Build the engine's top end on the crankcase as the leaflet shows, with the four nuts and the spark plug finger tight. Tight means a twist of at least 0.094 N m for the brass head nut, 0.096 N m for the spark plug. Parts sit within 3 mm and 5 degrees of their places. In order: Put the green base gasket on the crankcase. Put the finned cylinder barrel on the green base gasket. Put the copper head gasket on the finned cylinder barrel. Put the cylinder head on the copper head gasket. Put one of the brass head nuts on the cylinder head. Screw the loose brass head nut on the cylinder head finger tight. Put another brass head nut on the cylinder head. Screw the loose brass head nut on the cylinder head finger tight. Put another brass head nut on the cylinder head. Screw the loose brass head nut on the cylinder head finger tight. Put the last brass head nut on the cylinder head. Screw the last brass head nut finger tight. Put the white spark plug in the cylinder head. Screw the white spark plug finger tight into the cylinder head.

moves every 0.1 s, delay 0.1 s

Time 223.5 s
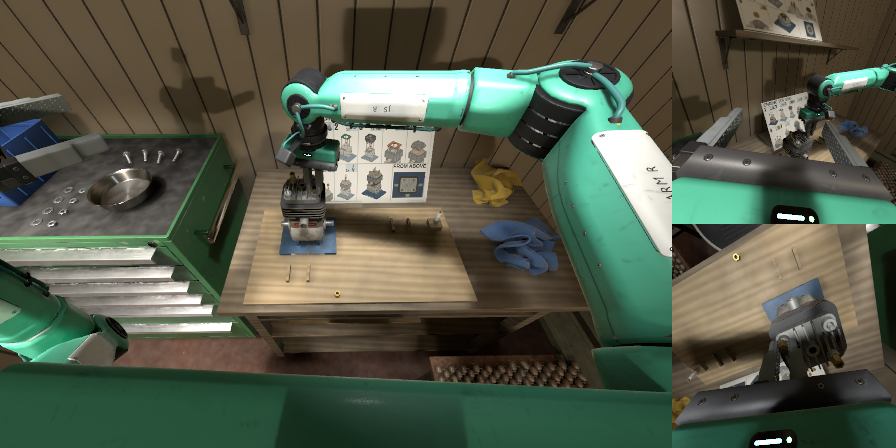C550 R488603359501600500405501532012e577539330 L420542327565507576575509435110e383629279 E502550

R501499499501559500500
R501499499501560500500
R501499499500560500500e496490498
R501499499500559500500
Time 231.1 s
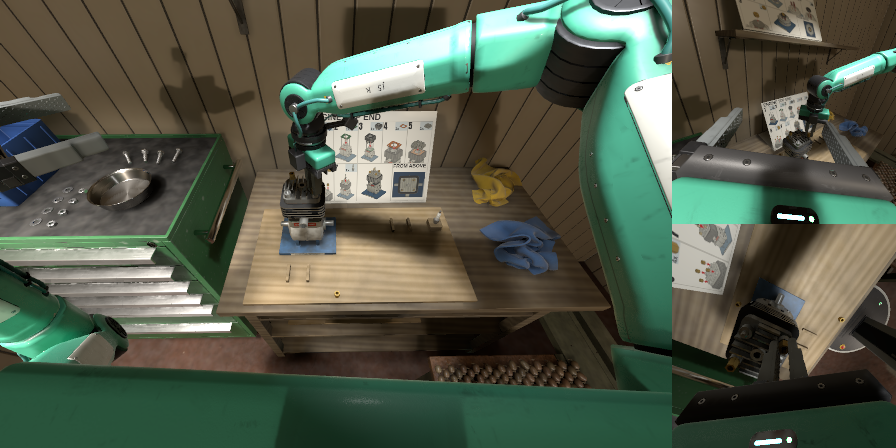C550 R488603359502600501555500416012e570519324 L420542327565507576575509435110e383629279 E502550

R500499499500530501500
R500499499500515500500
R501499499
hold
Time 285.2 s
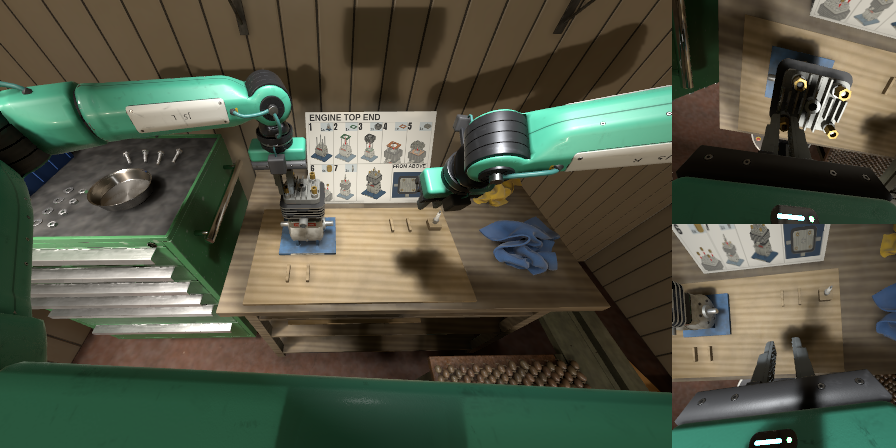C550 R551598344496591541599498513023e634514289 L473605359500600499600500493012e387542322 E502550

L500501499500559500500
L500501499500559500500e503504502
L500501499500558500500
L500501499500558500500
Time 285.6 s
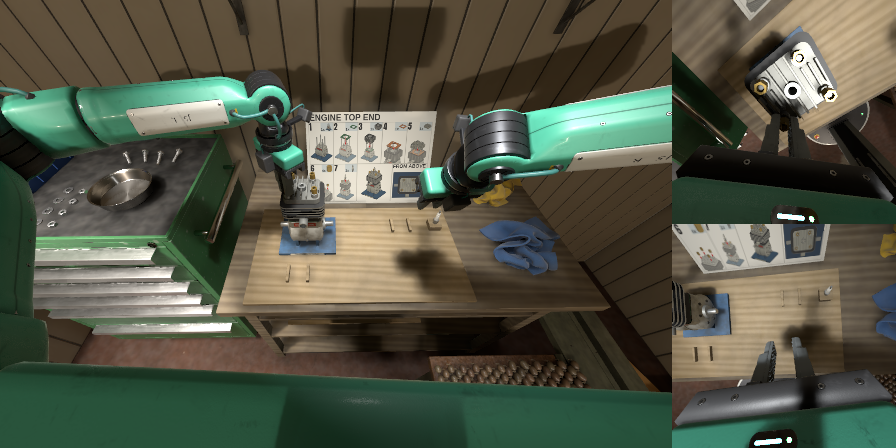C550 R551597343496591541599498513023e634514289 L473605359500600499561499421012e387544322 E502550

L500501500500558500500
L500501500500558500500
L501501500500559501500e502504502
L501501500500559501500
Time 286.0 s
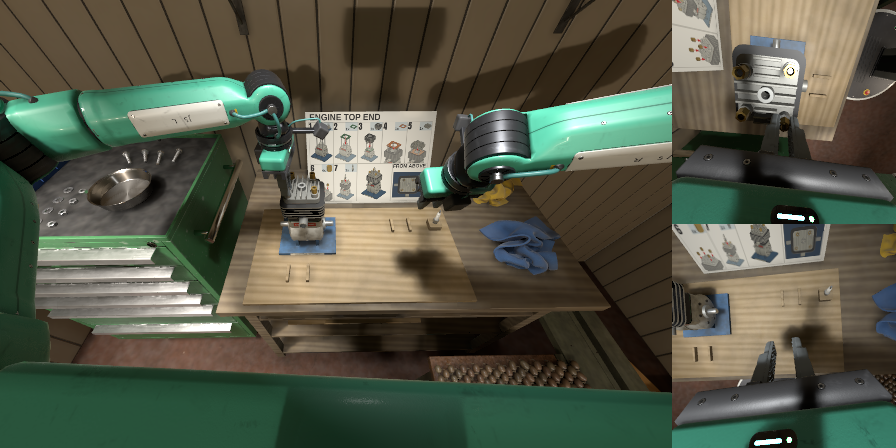C550 R551597343496591541599498513023e634514289 L473605359500600499482499402012e386546322 E502550

L501501500500558500500
L501501500500558500500e501503501
L501501500500558500500
L501501500500558500500
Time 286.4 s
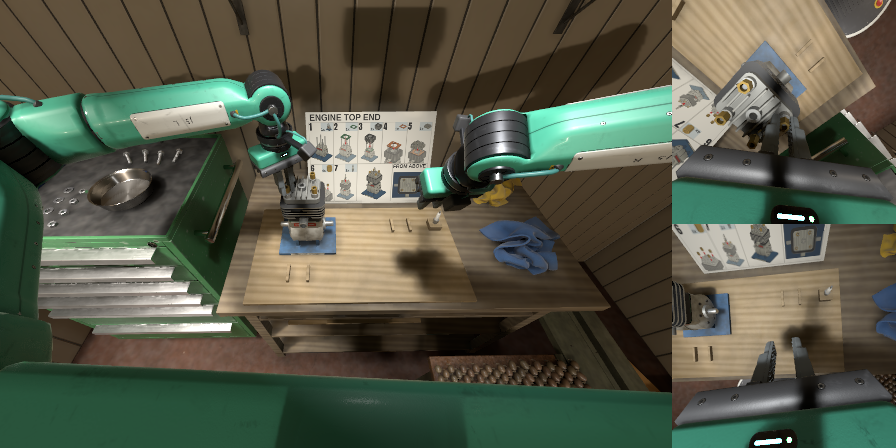C550 R551597344496591541599498513023e634514289 L473605359500600499415500448012e387548323 E502550

L501501499500558501500
L501501499500559501500
L501500499500559500500e503503502
L501500499500558500500
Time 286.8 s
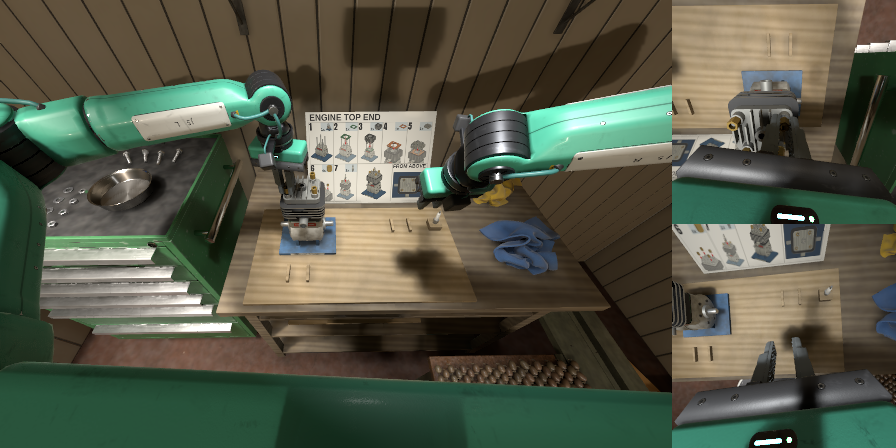C550 R551597344496591541599498513023e634514289 L473605359500600499404501529012e387549323 E502550

L501500499500554501500
L501500499500535500500
L501500499500514500500
hold
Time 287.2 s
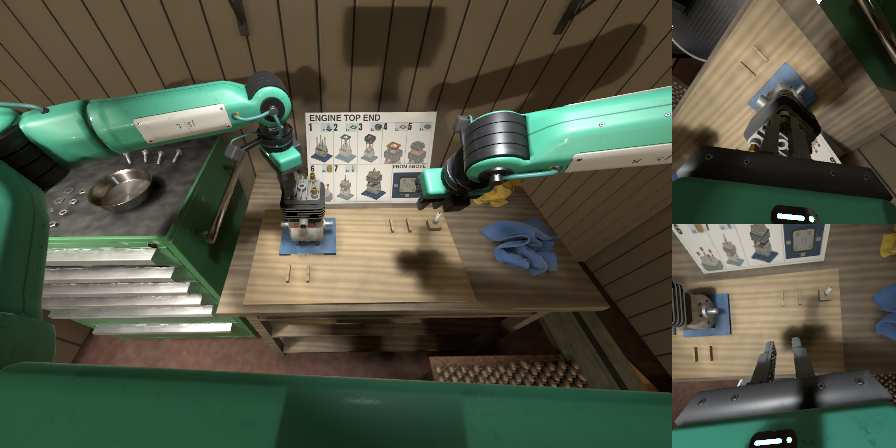C550 R551598343496591541599498513023e634514289 L473605359500600499446501584012e387551323 E502550

hold
L501500499500500500511
hold
hold
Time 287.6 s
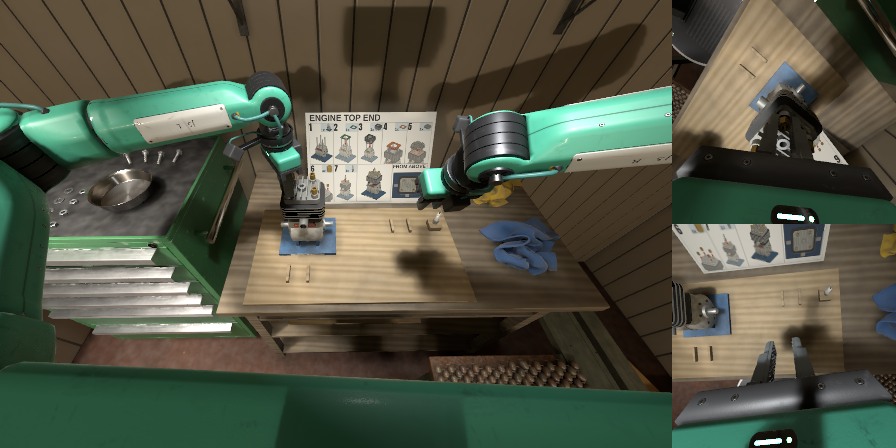C550 R551598343496591541599498513023e634514289 L473605359500600499448501585023e387551323 E502550

hold
L499499499500496500500
L499499499500476500500e503495501
L500499499500454500500
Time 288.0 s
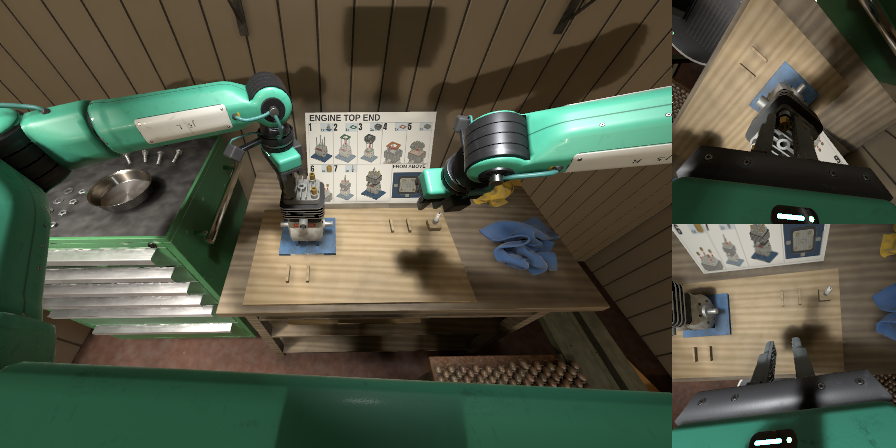C550 R551598343496591541599499513023e634514289 L473605359500600499446501584023e387551323 E502550

L500498499501443500500
L500498499501441500500
L499499499500440500500
L499499499500440500500e500497500
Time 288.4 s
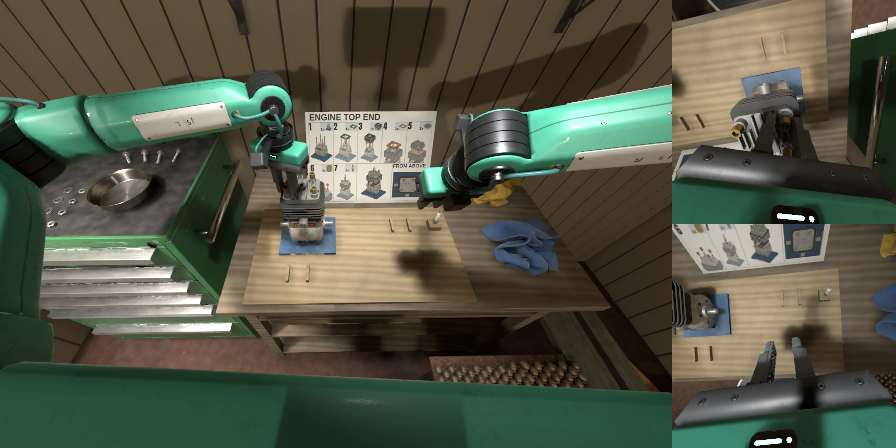C550 R551597343496591541599499513023e634514288 L473605359500600499403500525023e387549323 E502550

L500499498500441500500
L500498498501441500500
L500498499501440499500e499496499
L499498499501440499500
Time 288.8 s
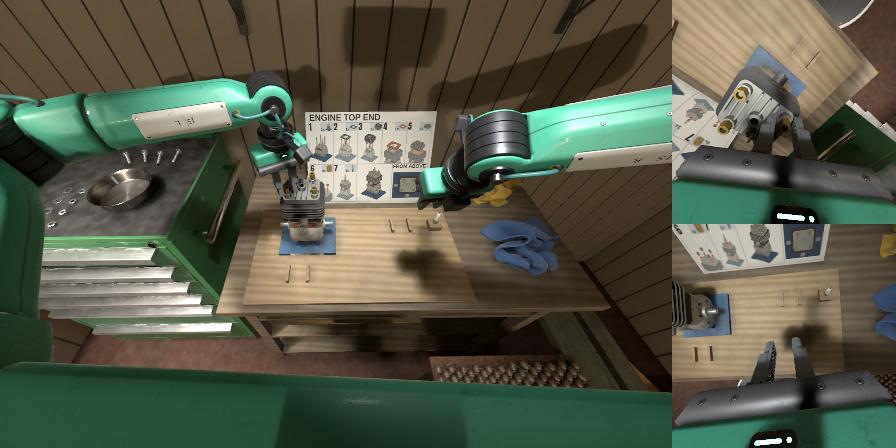C550 R551598343496591541599499513023e634514289 L473605359500600499418499442023e387548323 E502550

L499499499500440500500
L500500498500440500500
L500499499500441499500e501496500
L500499499500441499500
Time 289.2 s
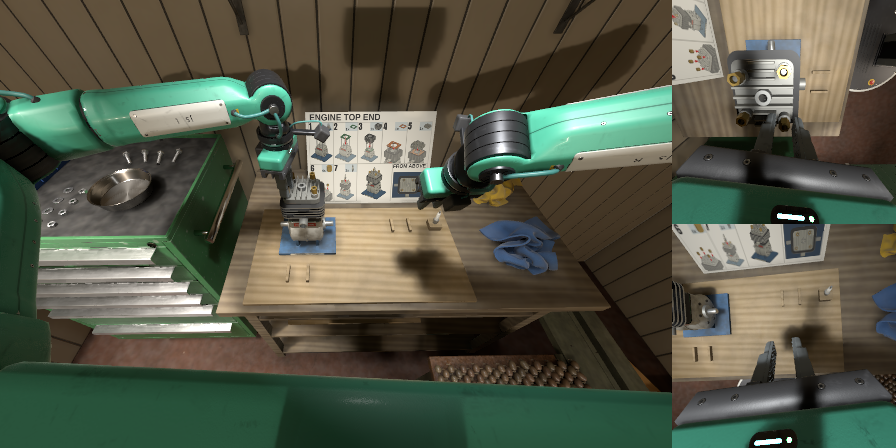C550 R551597343496591541599499513023e634514289 L473605359500600499493499400023e387546322 E502550

L500499499500440500500
L500499499500440500500e501495500
L500499499501440500500
L500499499501440500500
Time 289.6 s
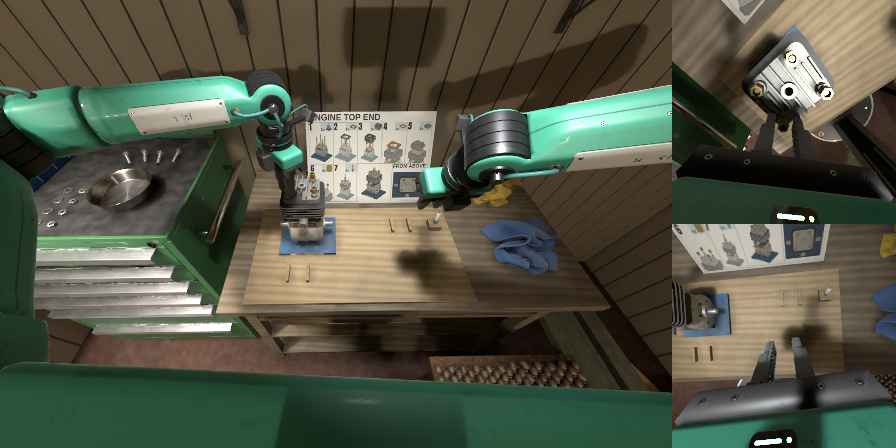C550 R551597343496591541599499513023e634514289 L473605359500600499571499430023e387544322 E502550

L500499499500441500500
L499499499500441500500e502493500
L499499499500440500500
L500499498500440500500
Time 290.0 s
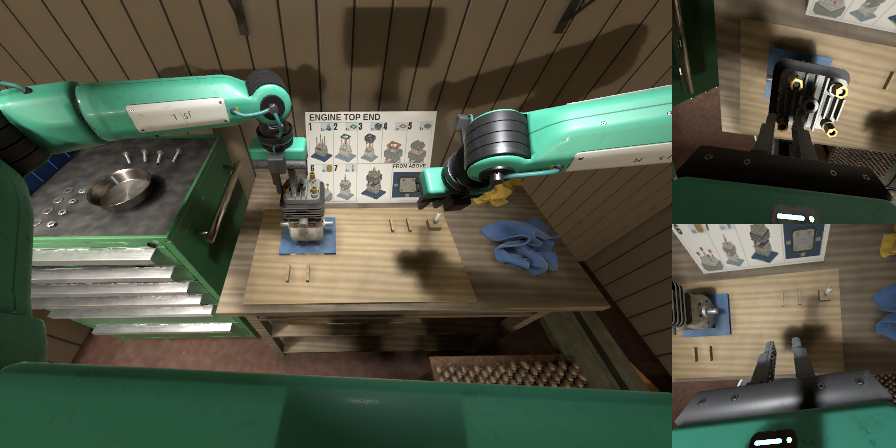C550 R551597343496591541599499513023e634514288 L473605359500600499600500510023e387542322 E502550

L500499498500440500500
L500499499500445500500
L500499499500465500500
L500499499500486500500
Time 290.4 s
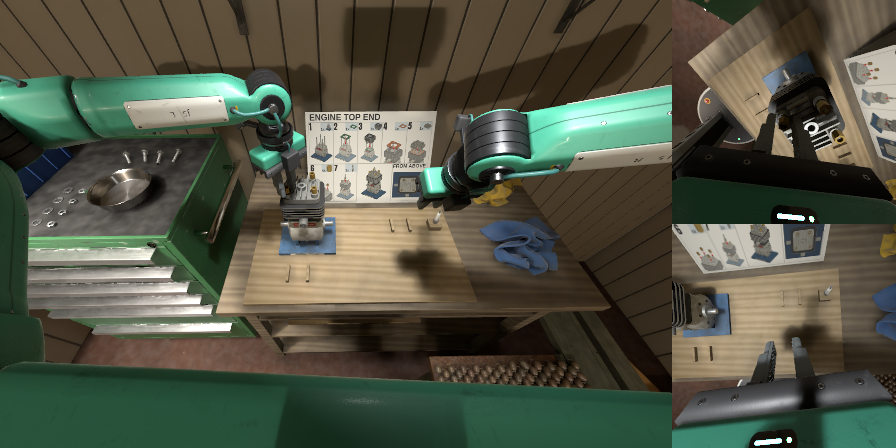C550 R551597343496591541599499513023e634514289 L473604359500600499558501581023e387540322 E502550

hold
hold
L500499499500501500477
hold
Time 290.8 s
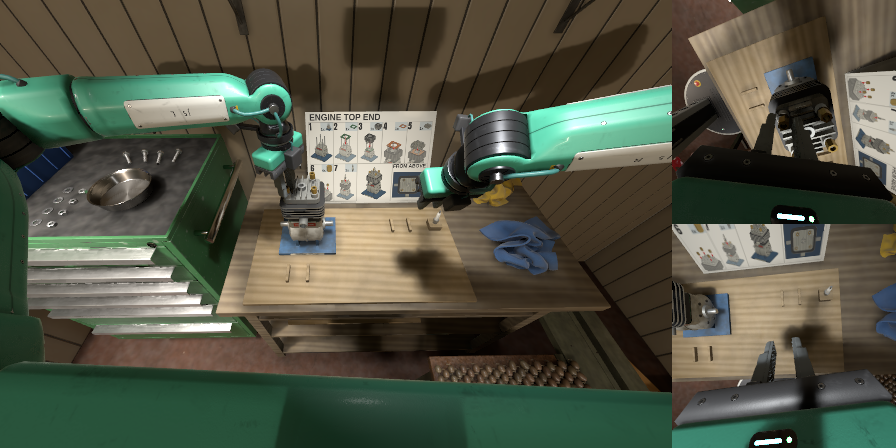C550 R551597343496591541599499513023e634514289 L473604359500600499548501588023e388540322 E502550

hold
hold
L500500500501504500500
L500500500501524500500e502500501
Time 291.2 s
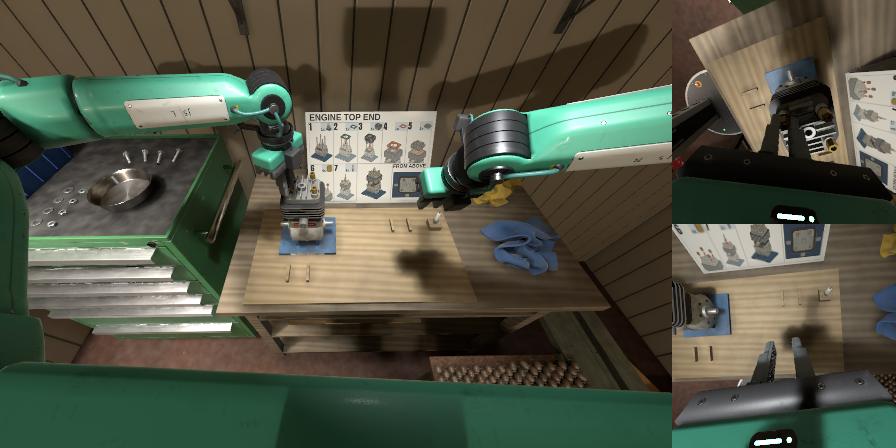C550 R551597343496591541599498513023e634514289 L473604359500600498548501588012e388540322 E502550

L500500500500546500500
L500500500500558500500
L500500500500560500500
L500500500500560500500e502505502
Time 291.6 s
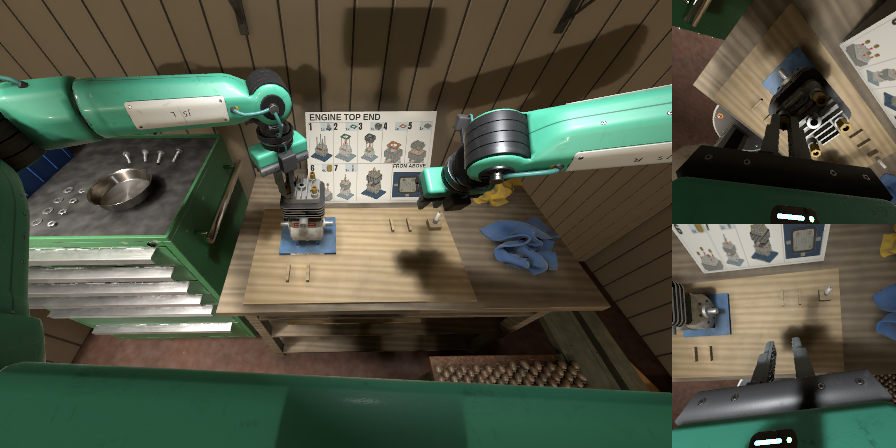C550 R551597344496591541599498513023e634514289 L473604359500600499587501549012e388541322 E502550

L501500500500560500500
L501500500500561500500
L501500500500561500500
L501500500500560500500e501503501
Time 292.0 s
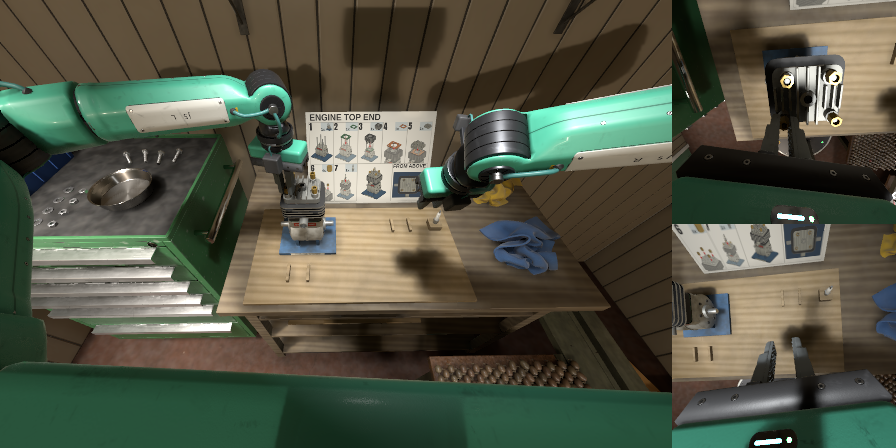C550 R551597344496591541599498513023e635514289 L473604359500600499594500465012e387543322 E502550

L501500500500560500500
L502500500500561500500
L502500500500561500500
L502500500500560500500
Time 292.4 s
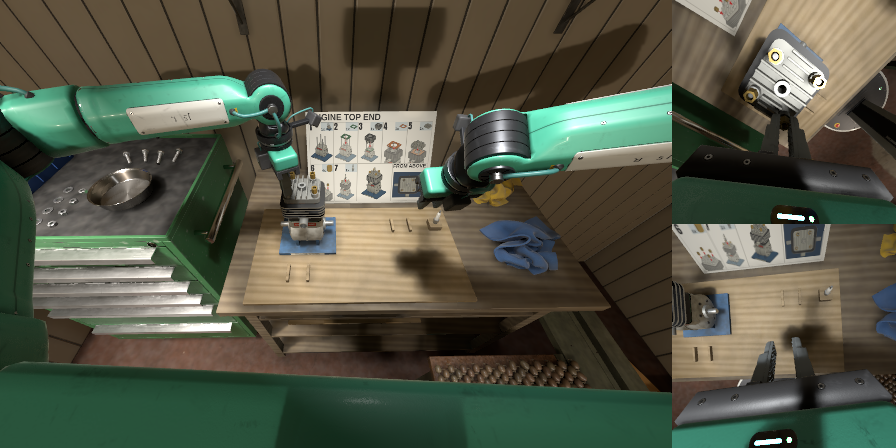C550 R551597344496591541599498513023e635514289 L473604359500600499534499406012e387545322 E502550

L502500499500560500500e503502502
L502500499500561500500
L502500499500561500500
L502500499500560500500
